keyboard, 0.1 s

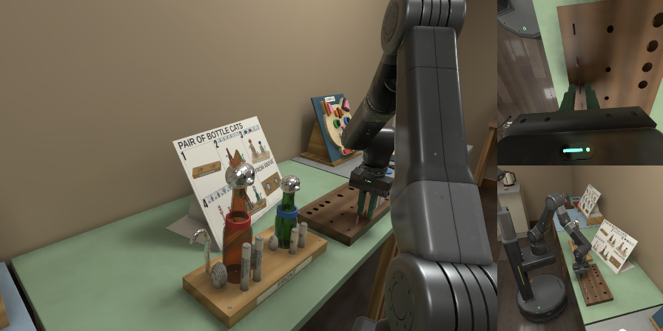R 368 434 806, 0 100 0, -72 0 69, 18. Base. Camera 483, 2 35 94, 100 -5 0

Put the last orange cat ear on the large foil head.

> x18
